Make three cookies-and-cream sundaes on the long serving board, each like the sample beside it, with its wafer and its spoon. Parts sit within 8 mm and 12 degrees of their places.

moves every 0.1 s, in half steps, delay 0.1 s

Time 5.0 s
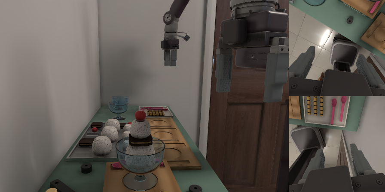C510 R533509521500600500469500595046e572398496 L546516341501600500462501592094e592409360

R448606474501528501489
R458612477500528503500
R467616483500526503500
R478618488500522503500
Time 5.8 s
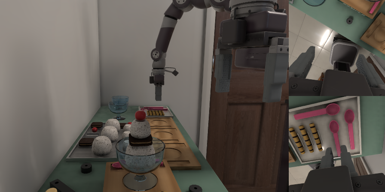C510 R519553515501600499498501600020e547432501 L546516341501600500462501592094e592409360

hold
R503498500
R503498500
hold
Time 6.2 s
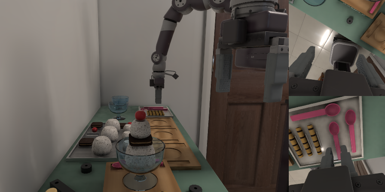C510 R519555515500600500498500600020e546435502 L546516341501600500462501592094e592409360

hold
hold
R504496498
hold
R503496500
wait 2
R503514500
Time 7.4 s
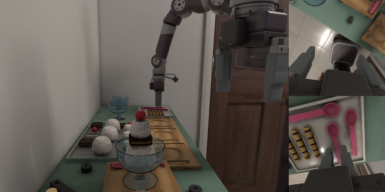C510 R520560516500600499498501600020e545439503 L546515341501600500462501592094e592409360

R503510500501500501500
R501502499
hold
hold
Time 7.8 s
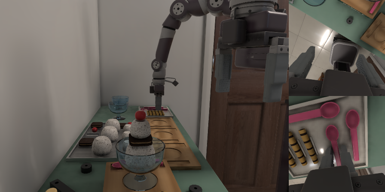C510 R520564516500600500498500600020e544443503 L546515341501600500462501592094e592409360

R503498500500500500491
hold
hold
hold
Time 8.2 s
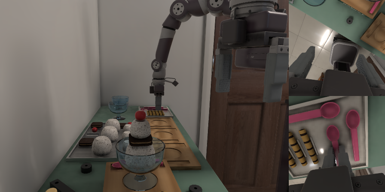C510 R520564516500600500498500600012e544443503 L546516341501600500462501592094e592409360

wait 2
R501478493
R499462483
R494462456
R492476432
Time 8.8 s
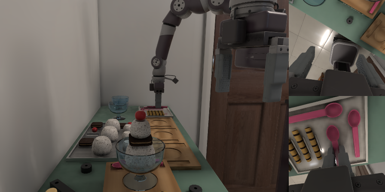C510 R519559513500600500499500600012e545439502 L546515341501600500462501592094e592409360

R490488434
R494496445
R494500442
R492498427
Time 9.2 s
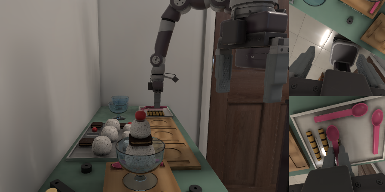C510 R517558500500600500499500600012e542436493 L546516341501600500462501592094e592409360

R491498404
R493498387500498500500
R496500378
R497500377
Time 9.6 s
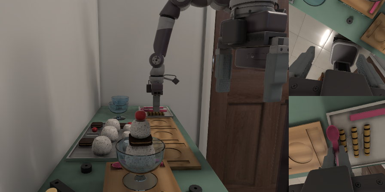C510 R515558480500600501498499600012e539435479 L546516341501600500462501592094e592409360

R500500380
R503500380
R505500377499498501500
R508500377
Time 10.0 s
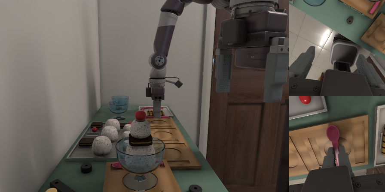C510 R514558458500600501498499600012e539436461 L546516341501600500462501592094e592409360

R510498378
R510498378
R514500379
R517500379
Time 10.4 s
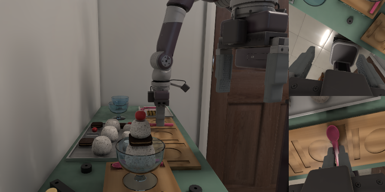C510 R516558430500600501497499600012e543438443 L546516340501600500462501592094e592409360

R517500382
R517500390
R515500416
R512500443
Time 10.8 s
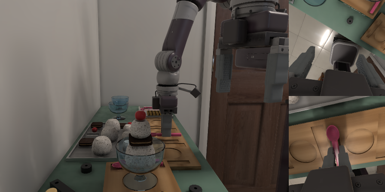C510 R519559406500600501497499600012e548441428 L546516340501600500462501592094e592409360

R505498472
hold
hold
hold
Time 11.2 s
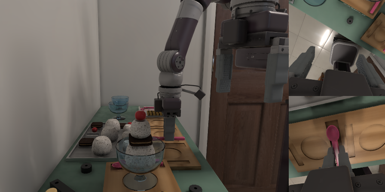C510 R520559401500600500497500600012e551443424 L546516340501600500462501592094e592409360

R501498501
hold
R501498501500498500500
hold
hold
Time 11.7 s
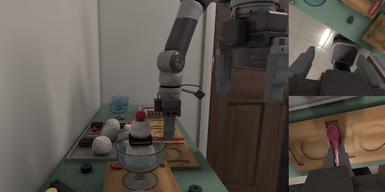C510 R520559401500600500496500600012e550443424 L546516340501600500462501592094e592409360

R501512501
R501522501500502500500
R503520500
R501510501
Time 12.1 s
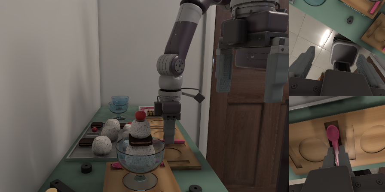C510 R520562401500600500497500600012e550445423 L546516340501600500462501592094e592409360

R501504501
R501504501500500500509
hold
hold
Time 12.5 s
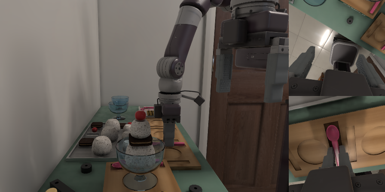C510 R520563401500600500497500600021e550447423 L546516340501600500462501592094e592409360

hold
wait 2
R502478507
R501462517
R499462554
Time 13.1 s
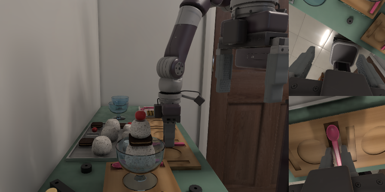C510 R520562401500600500497500600021e550446423 L546516340501600500462501592094e592409360

R498474591
R494484615
R493490625500500500497
R493496628
